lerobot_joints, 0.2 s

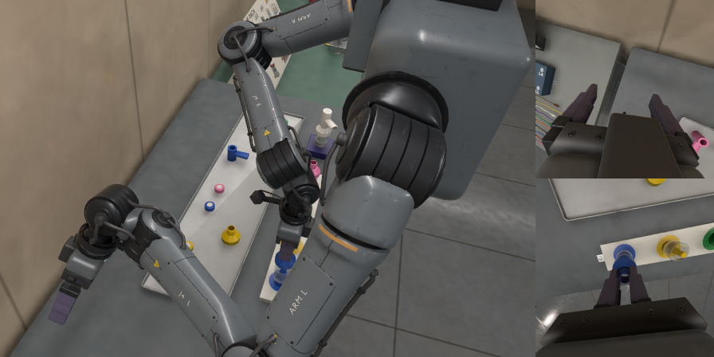R joints 65 -2 -122 114 -72 -35 28, 156 0 134, 1 0 -100, 0 -100 0, 20. L joints 12 29 -34 106 32 -95 8, 502 298 221, 33 35 -88, 16 -94 -31, 94. Torso joints 651. Base. Camera 100 701 1010, 12 -72 -68, -96 -25 9
{"right_j1.pos": 65.2, "right_j2.pos": -2.2, "right_j3.pos": -121.7, "right_j4.pos": 113.6, "right_j5.pos": -72.2, "right_j6.pos": -34.9, "right_j7.pos": 27.5, "right_grip.pos": 21, "left_j1.pos": 11.8, "left_j2.pos": 29.4, "left_j3.pos": -34.3, "left_j4.pos": 105.9, "left_j5.pos": 32.2, "left_j6.pos": -94.9, "left_j7.pos": 8.4, "left_grip.pos": 100, "t1.pos": 651.2, "forward.pos": 0.0, "left.pos": 0.0, "turn_left.pos": 0.0}

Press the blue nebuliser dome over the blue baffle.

{"right_j1.pos": 65.1, "right_j2.pos": -2.1, "right_j3.pos": -121.7, "right_j4.pos": 113.8, "right_j5.pos": -72.0, "right_j6.pos": -35.1, "right_j7.pos": 27.4, "right_grip.pos": 0, "left_j1.pos": 11.8, "left_j2.pos": 29.4, "left_j3.pos": -34.2, "left_j4.pos": 105.9, "left_j5.pos": 32.2, "left_j6.pos": -94.9, "left_j7.pos": 8.4, "left_grip.pos": 100, "t1.pos": 651.3, "forward.pos": 0.0, "left.pos": 0.1, "turn_left.pos": 0.0}
